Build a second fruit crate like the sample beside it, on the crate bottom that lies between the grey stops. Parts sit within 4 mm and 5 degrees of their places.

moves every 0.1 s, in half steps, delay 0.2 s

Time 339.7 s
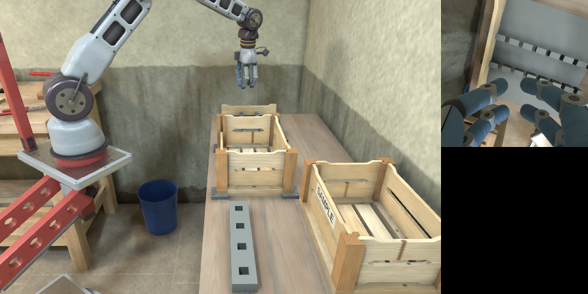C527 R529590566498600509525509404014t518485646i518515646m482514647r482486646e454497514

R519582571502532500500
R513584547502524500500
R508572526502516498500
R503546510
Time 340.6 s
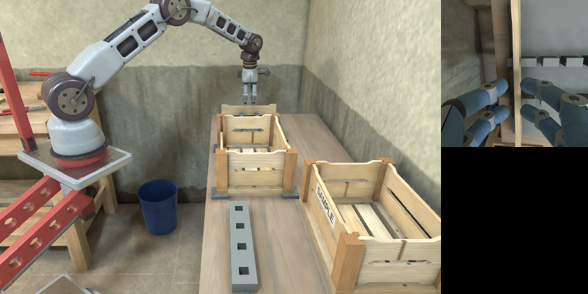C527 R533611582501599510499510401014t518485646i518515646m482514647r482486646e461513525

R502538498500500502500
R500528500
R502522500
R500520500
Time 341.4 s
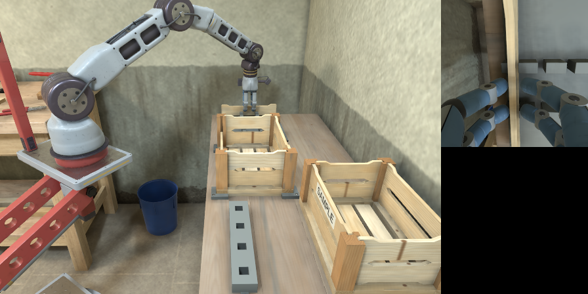C527 R533620582500599510499510401014t518485646i518515646m482514647r482486646e464517526

Rt500503500i500497500m500496500r500503500
Rt500505500i500496500m500495500r500505500
Rm500495500
Rt500505500i500496500m500494500r500505500
Rt500499500i500496500m500499499r500501500
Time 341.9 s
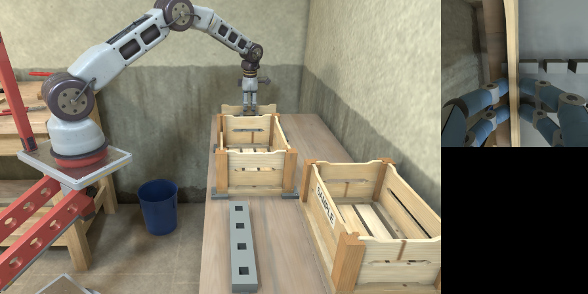C527 R533620582500599511499511401007t518489647i518512646m482511647r482489647e463517526

Rt500501500i500499500m500497499r500502500
Rt500506497i500494497m500491496r500508496
Rt500511495i500489494m500485493r500514493
Rt500513494i500485492m500482491r500518491
Rt500511495i500485493
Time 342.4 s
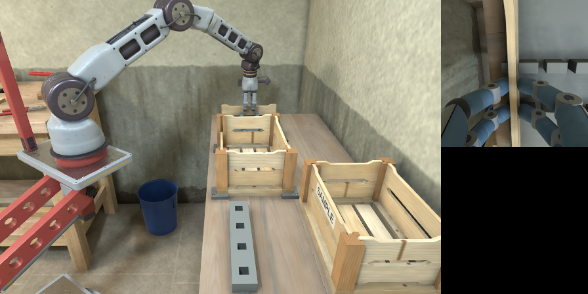C527 R533620582500599511499510401004t518490647i518510646m482510647r482490647e464517526

R500488500r500516493
R500468500m500483492
R500440494500496500500
R497418486500490502500
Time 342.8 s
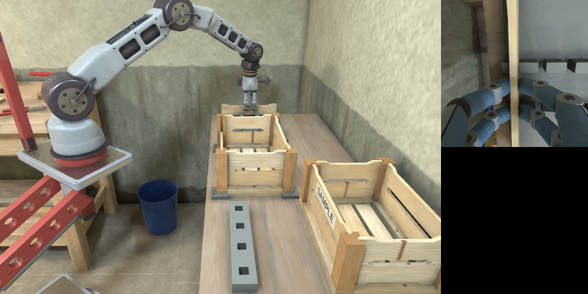C527 R533617582500599511499511401003t518491646i518510646m482509646r482491646e463516526

R492406466500480500500
R484410445498470500500
R479420425498462500500
R476434411498460500500
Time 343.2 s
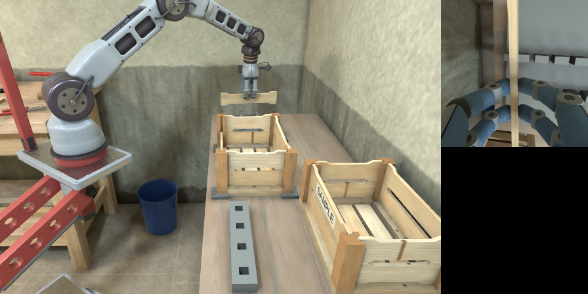C527 R532602578499599511509511401003t518491646i518510646m482509646r482491646e460509523

R473444404498458500500
R473454400498456500500
R473462398498456500500
R473468394498456500500
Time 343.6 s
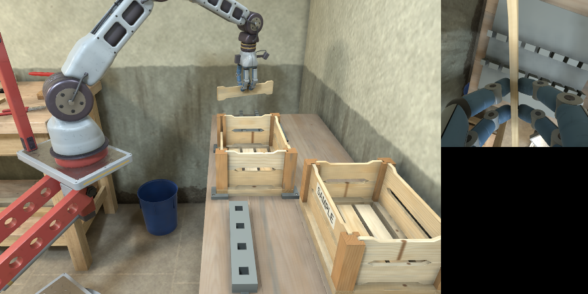C527 R526588557496600509541510409003t518491646i518510646m482509646r482491646e452492509

R471472394496456500500
R471476392496456500500
R471480392498458498500
R470484390498458498500
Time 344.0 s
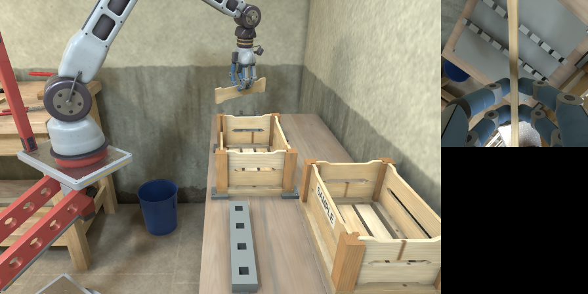C527 R520582535494600506566508426003t518491646i518510646m482509646r482491646e444482497

R471486392498456498500
R471490392498456500500
R470492390498456500500
R468496390498456500500
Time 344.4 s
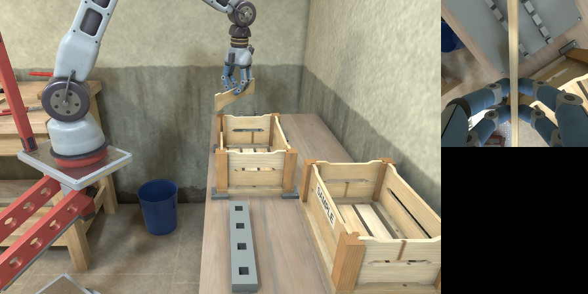C527 R514580516494600504584507446003t518491646i518510646m482509646r482491646e438476489

R468498390498456498500
R470502390498456498500
R470506390498460498500
R471510392498464500500
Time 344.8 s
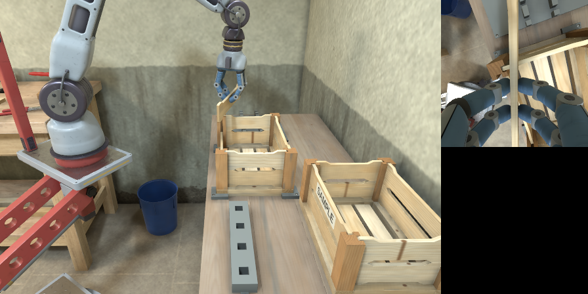C527 R507579493494600502596506474003t518491646i518510646m482509646r482491646e430472480

R473518406498472500500
R481528431498482500500
R487528459498490500500
hold
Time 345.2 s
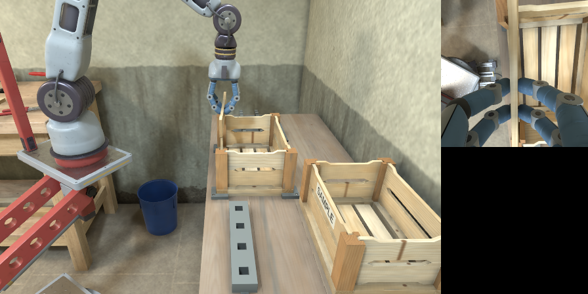C527 R502582473494600500600506496003t518491646i518510646m482509646r482491646e425469473

hold
hold
hold
R500502500
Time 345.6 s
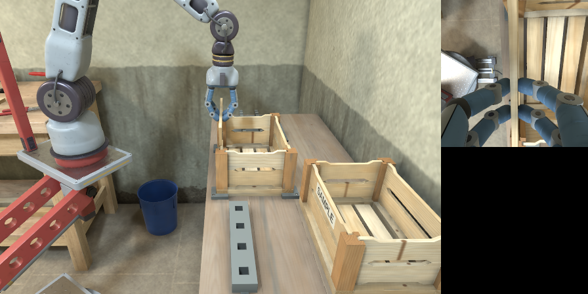C527 R501585470494600499600506499003t518491646i518510646m482509646r482491646e426469472

R502508500500498500500
R502510500
R502512502502498502500
R500510502
R500512500
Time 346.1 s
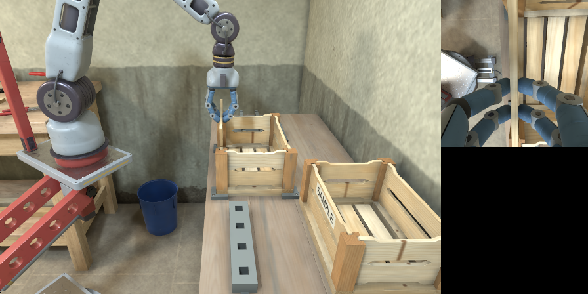C527 R501586470494600499600506500003t518491646i518510646m482509646r482491646e427470472

R498510500
R500512500
R500508500
hold
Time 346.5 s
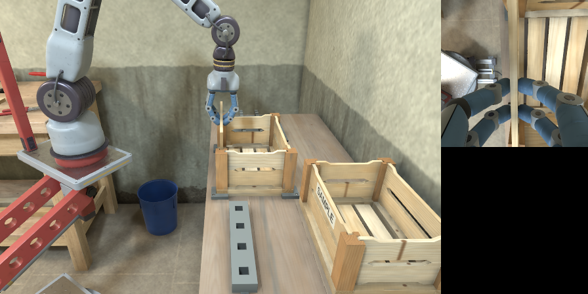C527 R501588470494600500600506500003t518491646i518510646m482509646r482491646e428471471

hold
hold
R500522500
R500542500
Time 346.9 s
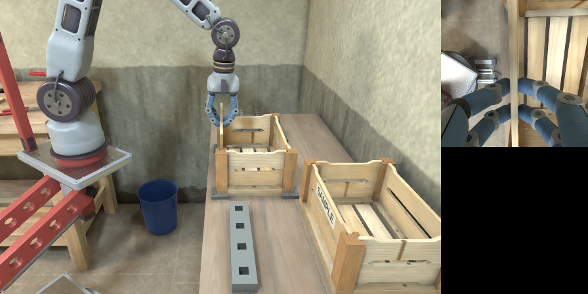C527 R501589470494600500600506500003t518491646i518510646m482509646r482491646e429471471

R500552500
R500544500
R500536500
R500526500
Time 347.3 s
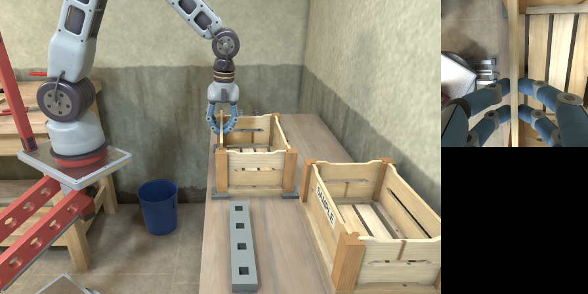C527 R501597470493600500600507500003t518491646i518510646m482509646r482491646e433472471

R500514500
R500506500
hold
hold
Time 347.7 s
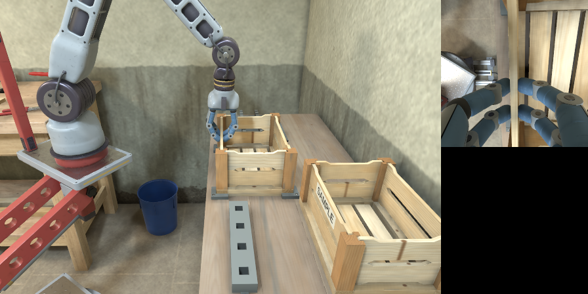C527 R501601470493600500600507500003t518491646i518510646m482509646r482491646e436474471

R500500500t500508496i500489495m500487495r500513494
R500496500t500503499i500496499m500496499r500504499
R500492500t500499500i500501500m500501500r500499500
R500480500
R500454500m500500499
R498424500500500498500t500499500i500501500m500500499r500499500
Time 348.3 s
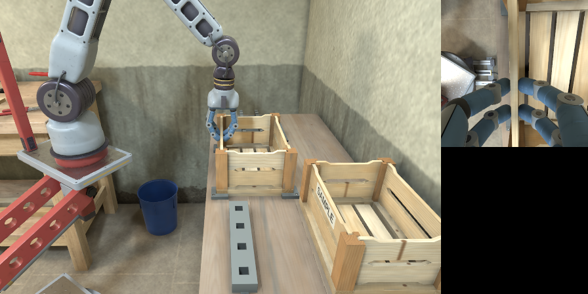C527 R501601470494600500600506500006t518490646i518511646m482511647r482489647e436474471

R490402501500500496500t500497500i500503500m500503500r500497500
R478394502500500496500t500492500i500507500m500508500r500492500
R460396501500500494500t500490500i500510500m500511500r500490500
R444410500500500494500t500489500i500512500m500512500r500488500
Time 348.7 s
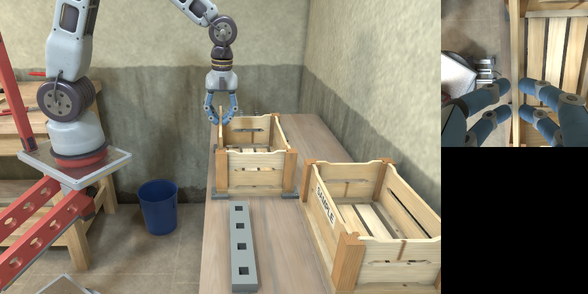C527 R500585470496600500600504500010t518487646i518513646m482513647r482487647e426470471

R436442500500500496500t500489500i500513500m500511500r500488500
R444478500500500498500t500489500i500513500m500511500r500488500
R466498500t500489500i500512500m500512500r500488500
Rt500490500i500510500m500510500r500490500
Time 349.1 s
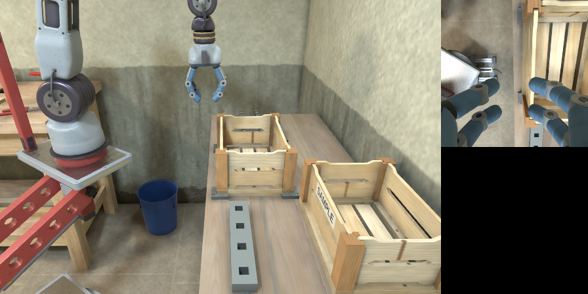C527 R487569470500600500600500500041t518472646i518529646m482528647r482472647e403464472

Ri500506500m500507500
hold
R500500500
hold
